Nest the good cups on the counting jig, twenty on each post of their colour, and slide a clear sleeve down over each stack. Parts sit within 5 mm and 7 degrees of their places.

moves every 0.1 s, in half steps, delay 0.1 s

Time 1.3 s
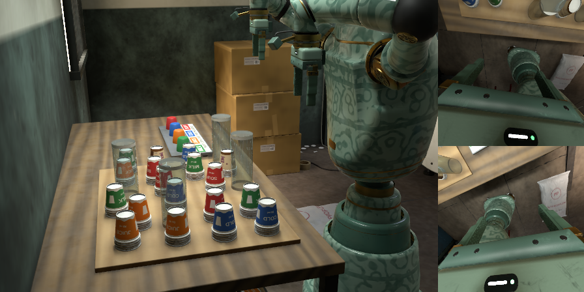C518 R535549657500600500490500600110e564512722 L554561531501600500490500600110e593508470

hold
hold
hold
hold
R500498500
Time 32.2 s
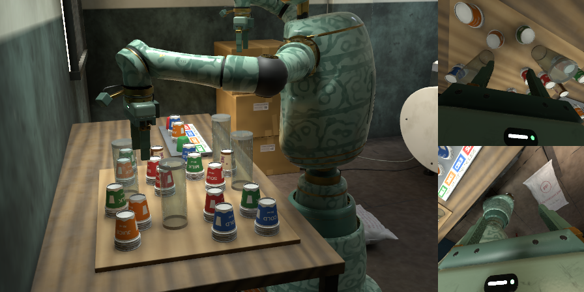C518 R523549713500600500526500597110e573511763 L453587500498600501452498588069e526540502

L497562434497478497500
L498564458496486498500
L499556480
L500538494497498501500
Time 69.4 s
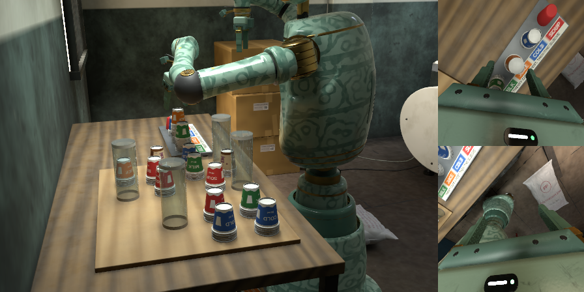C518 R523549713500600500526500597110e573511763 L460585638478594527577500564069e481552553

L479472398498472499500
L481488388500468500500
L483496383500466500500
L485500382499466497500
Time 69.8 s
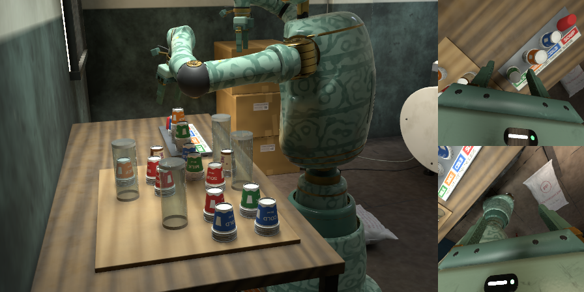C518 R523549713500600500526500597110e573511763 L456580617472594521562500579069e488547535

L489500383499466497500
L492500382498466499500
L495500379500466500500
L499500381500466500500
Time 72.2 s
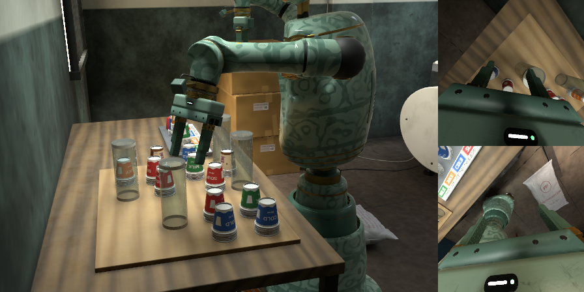C518 R523549713500600500526500597110e573511763 L485579472478594475425500566069e569530498

L539498442500482500500
L522498468498490499500
hold
L500500500
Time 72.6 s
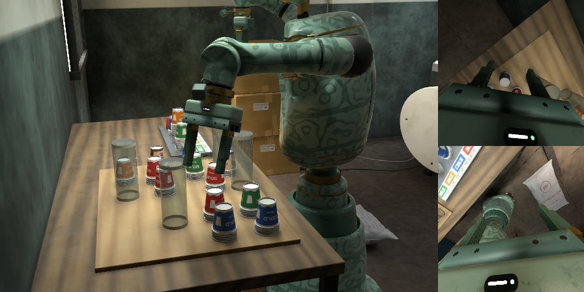C518 R523549713500600500526500597110e573511763 L492579462481594472418500557069e571529499

hold
hold
B499495500
B496486500
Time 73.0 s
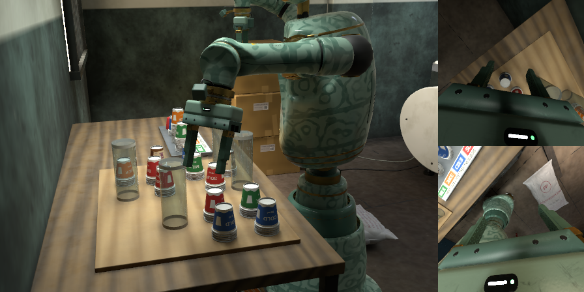C518 R523549713500600501526499597110e573511764 L492579462481594472418500557069e571529499

B493476500
B490468500
B488461500
B486456500
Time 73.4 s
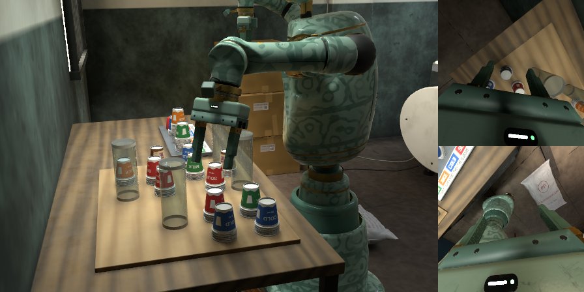C518 R529549723500600501526499597110e581511775 L498579472481594472418500557069e579529511

B485454500
B485453500
B486454500
B488458500
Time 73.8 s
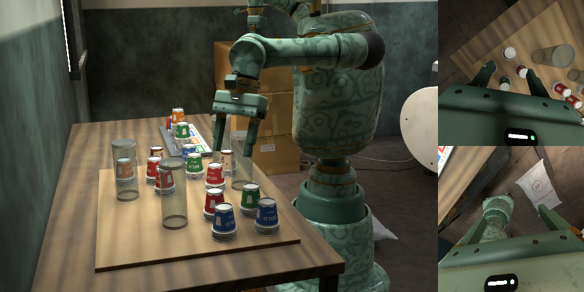C518 R540549741500600501526499597110e592511793 L509579490481594472418500557069e590529528

B489465500
B491473500
B494482500
B498491500
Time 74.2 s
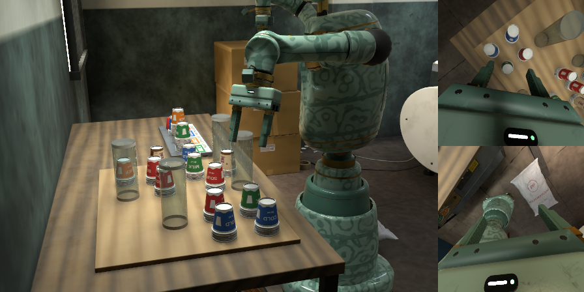C518 R548549753500600500526500597110e598511804 L517579502481594472418500557069e596529539

hold
hold
hold
hold
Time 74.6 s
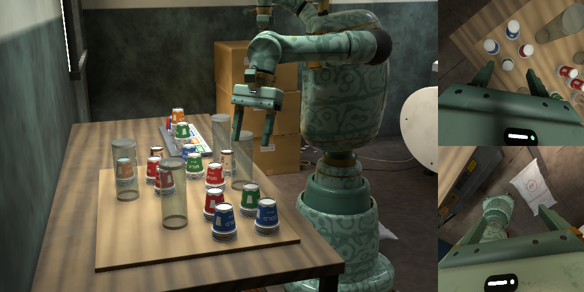C518 R548549754500600501526499597110e599511804 L517580503481594472418500557069e597529540

hold
hold
hold
hold
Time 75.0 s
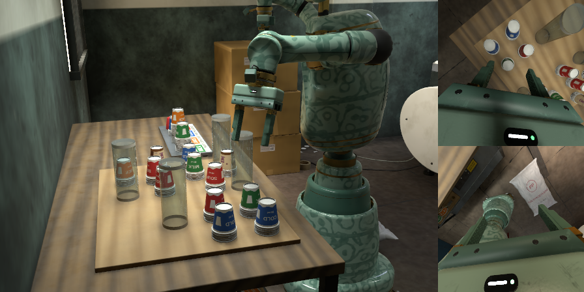C518 R548549754500600501526499597110e599511804 L517579503481594472418500557069e597529540

hold
L500522500
L500548500
L500570500
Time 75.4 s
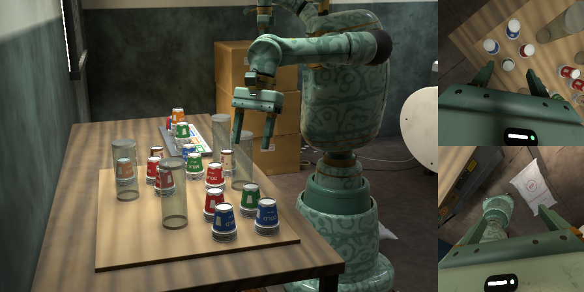C518 R548549754500600500526500597110e599511804 L517584503481594472418500557069e596530540

L500580500e497522497
L502574501e497526497
L502558501
L502536501
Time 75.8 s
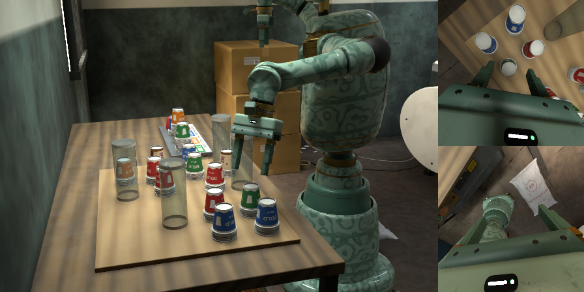C518 R548549754500600500526500597110e599511804 L517600503481594472418500557069e595534539

L500518500
hold
hold
hold
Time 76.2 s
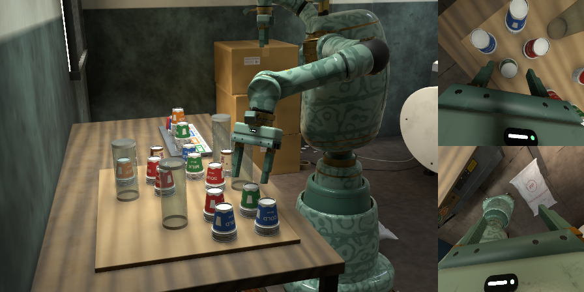C518 R548549754500600501526499597110e599511804 L517602503481594472418500557069e595535539

L503518503
L504542506
L501574503
L500594500498500499500e478526495
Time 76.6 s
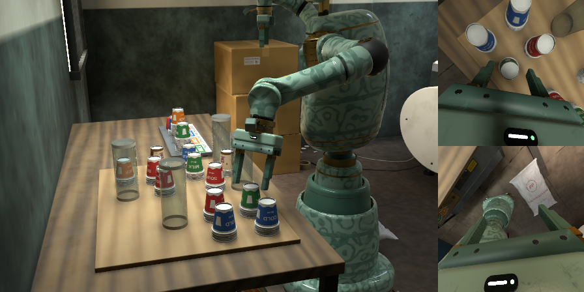C518 R548549754500600500526500597110e599511804 L517612504481594472418500557069e593536538

L501576498e482522497
L502544501499500502500
L502518501
hold
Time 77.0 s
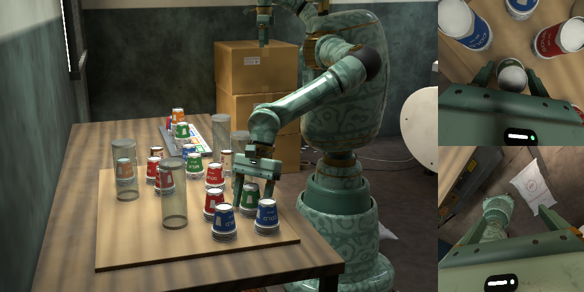C518 R548549754500600500526500597110e599511804 L517623504480594472418500557069e590539538

hold
L502500501500500500484
hold
hold
L500498500
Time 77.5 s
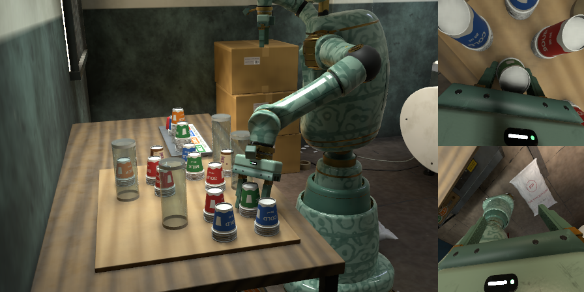C518 R548549754500600501526499597110e599511804 L517623504480594472418500557055e590539538

hold
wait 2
L500474500
L499444502
L499418508500502500500
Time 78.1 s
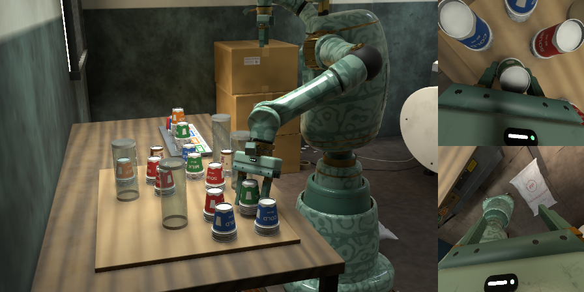C518 R548549754500600501526499597110e598511804 L517617504480594472418500557055e592537538

L494402515500504500500e522480505
L488396523500508500500e517480505
L484396534501510498500e516482504
L478402549503516499500
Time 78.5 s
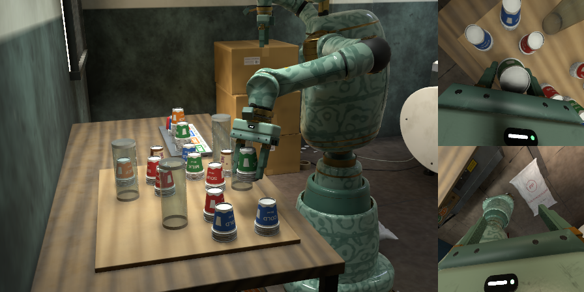C518 R548549754500600501526499597110e598511804 L515596509479594472421500561055e596533539

L471412561502522501500
L464430578500526500500
L457446590500530500500e477492497
L453464600501534498500e465500495
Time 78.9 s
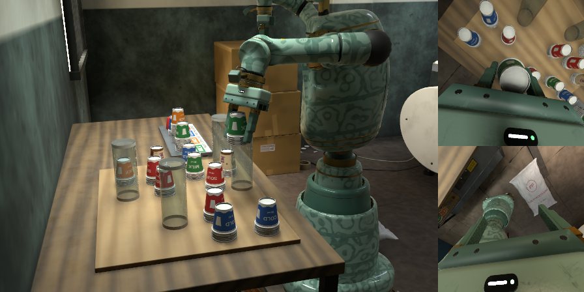C518 R548549754500600501526499597110e599511804 L508580525474594477434500575055e594529539

L453480606501536498500e457504493
L452494608502536501500e453508494
L452502608502536501500e448512494
L452506608502538501500
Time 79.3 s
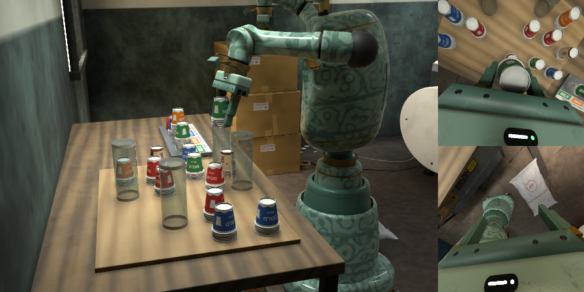C518 R548549754500600501526499597110e598511804 L498578548469594484456501590055e584531538

L454506609502538501500
L454506609502536501500
L454506609500536500500
L454506609500536500500
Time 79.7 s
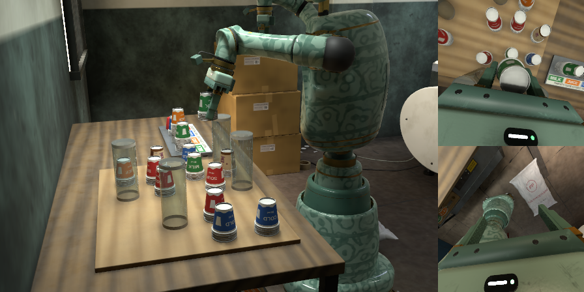C518 R548549754500600501526499597110e599511804 L488579571466594493482501598055e569534538

L456506607502536501500
L456508607502536501500
L456508607500536500500
L456508607500536500500
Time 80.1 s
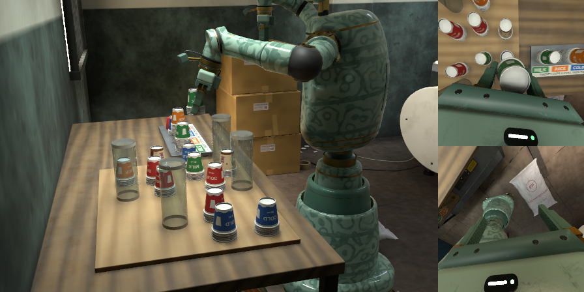C518 R548549754500600501526499597110e599511804 L479581594466594502509501600055e549541544

L457510606502536501500e417524544
L459516602502534501500e425520547
L462520594500532500500
L472526573500524500500
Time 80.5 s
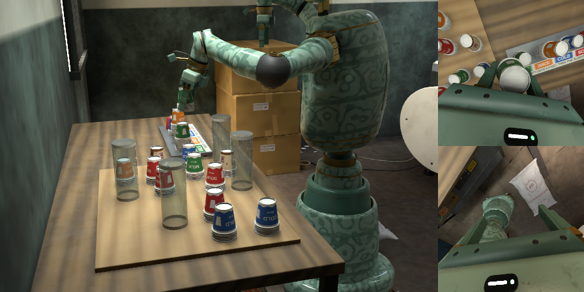C518 R548549754500600501526499597110e599511804 L470584616469594511534500594055e532546555

L482530549501516503500
L491524522501508503500
L498514504
L501504498
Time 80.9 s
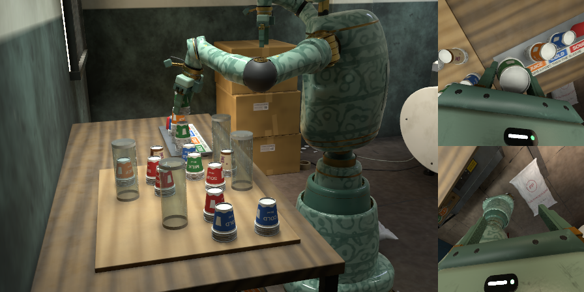C518 R548549754500600501526499597110e599511804 L467589622469594514541500591055e528549559

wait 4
L501500498
hold
hold
L503498499
hold
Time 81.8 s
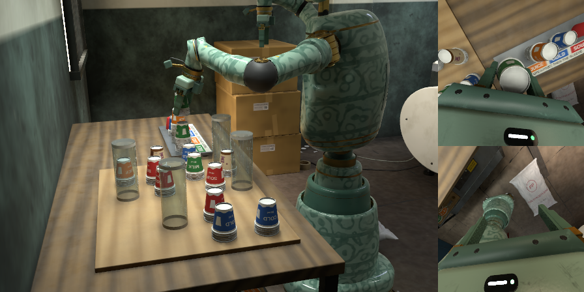C518 R548549754500600500526500597110e599511804 L467589622469594514541500591055e528549558

L502502501
L503514503
L504530506
L502556505
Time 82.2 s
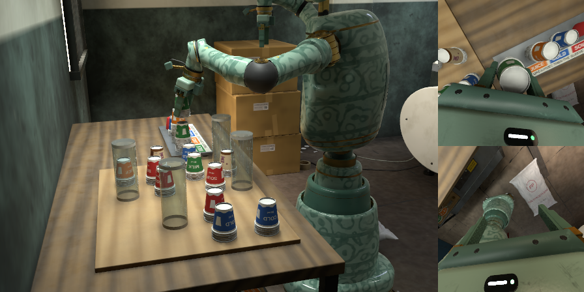C518 R548549754500600500526500597110e599511804 L467593623469594514541500591055e528550558

L501574503
L503568499
L503548499
L503528499
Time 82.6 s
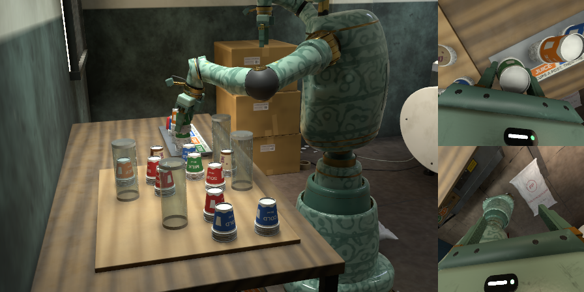C518 R548549754500600500526499597110e599511804 L467606623469594514541500591055e529555559

L500514500500500500514
hold
hold
hold
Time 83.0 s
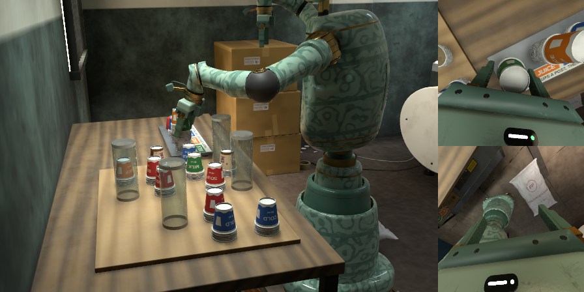C518 R548549754500600500526500597110e599511804 L467608623469594514541500591069e529556559

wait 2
L501472498
L502442496
L500414489500496500500
L498402478500494500500
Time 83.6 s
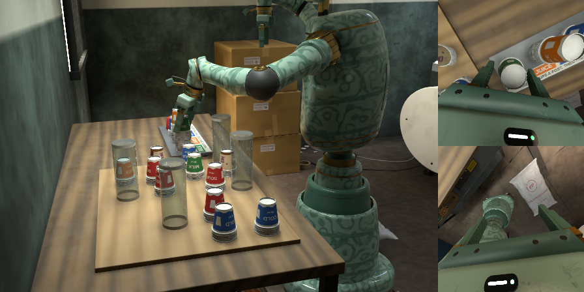C518 R548549754500600501526499597110e599511804 L468600622469594514541500591069e529552558

L497410460500490500500
L497430443500484500500
L495462422501478498500
L493490406500472500500
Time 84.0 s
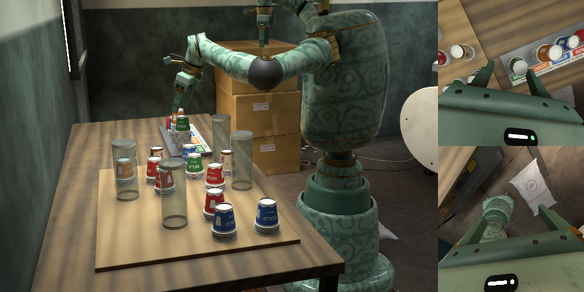C518 R548549754500600500526500597110e599511804 L467583613467594511532500595069e533546553

L491512395500470500500
L492522387498468499500
L493526385498468499500
L493526385500466500500
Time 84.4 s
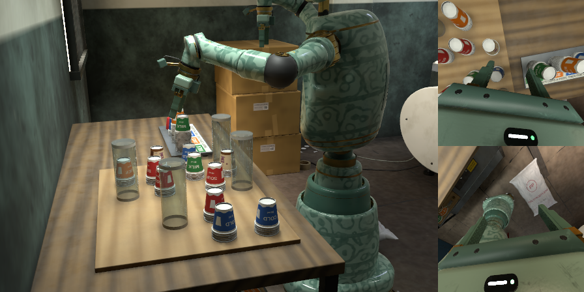C518 R548549754500600500526500597110e599511804 L465586590466594503509500600069e543544547

L493526385500466500500
L494526383497468501500
L495528386497468501500
L494528387499468502500
